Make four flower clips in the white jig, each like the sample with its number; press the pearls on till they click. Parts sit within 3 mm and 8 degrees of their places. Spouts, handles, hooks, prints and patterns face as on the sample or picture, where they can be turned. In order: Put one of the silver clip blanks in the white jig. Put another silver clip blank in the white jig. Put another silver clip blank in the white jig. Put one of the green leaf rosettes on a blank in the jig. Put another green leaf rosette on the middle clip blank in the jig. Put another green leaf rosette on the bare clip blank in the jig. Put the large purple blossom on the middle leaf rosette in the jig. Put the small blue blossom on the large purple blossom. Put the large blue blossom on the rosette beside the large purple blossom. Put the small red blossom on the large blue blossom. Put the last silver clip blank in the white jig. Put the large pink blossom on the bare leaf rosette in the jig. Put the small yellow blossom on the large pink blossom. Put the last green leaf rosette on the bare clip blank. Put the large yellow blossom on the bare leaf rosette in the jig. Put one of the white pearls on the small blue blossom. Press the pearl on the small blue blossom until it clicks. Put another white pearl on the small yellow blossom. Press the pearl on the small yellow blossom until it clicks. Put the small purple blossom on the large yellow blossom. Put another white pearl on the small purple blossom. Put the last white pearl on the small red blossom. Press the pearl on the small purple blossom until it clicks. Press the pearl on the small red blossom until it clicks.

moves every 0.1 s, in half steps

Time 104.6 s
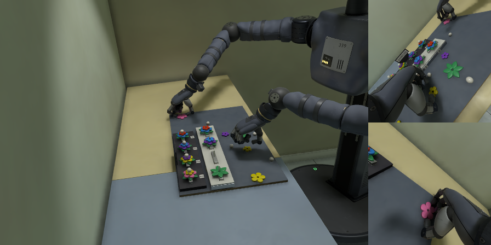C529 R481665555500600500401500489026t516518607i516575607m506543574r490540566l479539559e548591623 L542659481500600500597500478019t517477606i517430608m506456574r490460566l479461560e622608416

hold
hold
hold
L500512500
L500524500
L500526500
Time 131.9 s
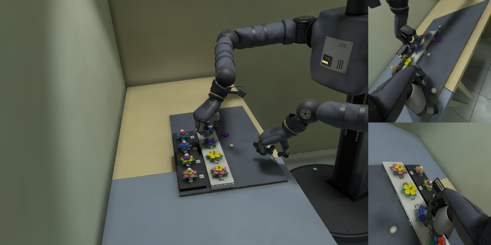C529 R508650487500600500419500442000t517537607i519551608m506543574r490540566l479539559e539589581 L559659461500600500591500459024t517481606i516426608m507457574r490460566l478461560e646602403

R500506500t500504500
R502514501t500505500
R502522501t500505500
R501532503t501505497i501494497m500500499r500500499l500500499
R501546503t502512492i502487491m500500497r500500497l500500498
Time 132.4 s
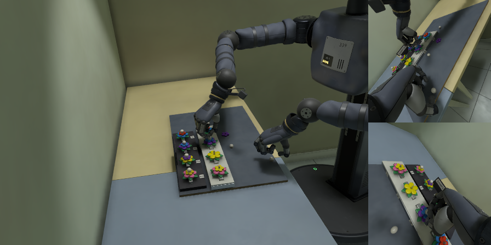C529 R509651487499600498419498442000t517540605i520551606m506543574r490540565l479539559e539591581 L560658461500600500591500459024t517481606i516426608m507457574r490460566l478461560e646602403

R500558504t504518487i504481486l501500497
R501560505t504519489m500500497r500500497
R501560505i503482491m500500497r500500497l501501497
R501560505t504519491m500500497
Rm500500497r500500497l500500498
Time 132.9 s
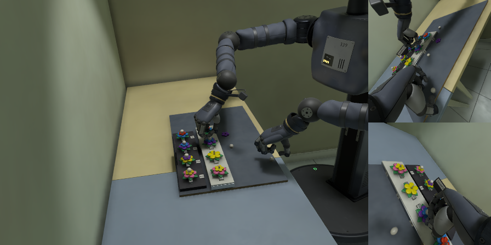C529 R508652486498600497419496442000t517540602i520551604m507544569r490540561l479540555e539592581 L560658461500600500591500459024t517481606i516426608m507457574r490460566l478461560e646602403

Rt501498504i499501504m500500505r500500505l500499505
Rt501500504i499500504
R500558507
R501542505t501500505
R501524505
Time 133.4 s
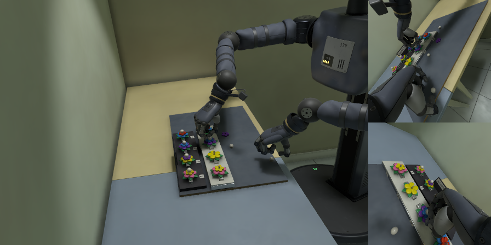C529 R509652486499600498419498441000t517539603i520551604m507543574r490540566l479539560e539592581 L560659461500600500591500459024t517481606i516426608m507457574r490460566l478461560e646603403

R500510504
R500498504t502500502i500501502l500501499
R501492503t502509496i501492496m500500498r500500497l500500498
R499488502t503517489i503485489m500500497l501500497
R500488500t503519487i503483487m500500497r500500497l501500497
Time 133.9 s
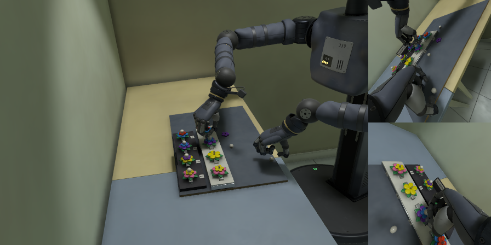C529 R508650487500600500419500442000t517541605i520550606m507544572r490540564l479539558e539590581 L559659461500600500591500459024t517481606i516426608m507457574r490460566l478461560e646603403

Rm500500497r500500497
Ri503483488m500500497r500500497l501500497
Rt504519487m500500497r500500497l500500498
Ri504483487m500500497r500500497l500500498
Rt504520487i504483487l500500498
Rt503516490i503487490r500500499l500500499
R500500500t502503497i501501497m500500502r500500502l500500502 L500500500
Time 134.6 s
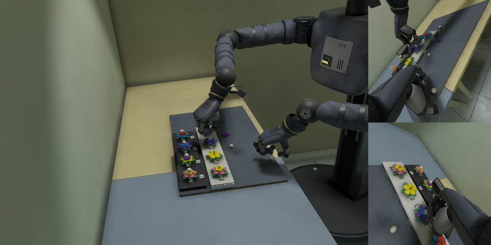C529 R508649487500600500419500442000t517541606i520550607m507544567r490540559l479539553e539589581 L559659461500600500591500459024t517481606i516426608m507457574r490460566l478461560e646602403

Rt501489500i499514500r499501505l500501504
Rt500486501i498517501m499500507
Rt500487502r500500504l500500503
Rm500500505r500500502l500499503
Ri499501500r500500502
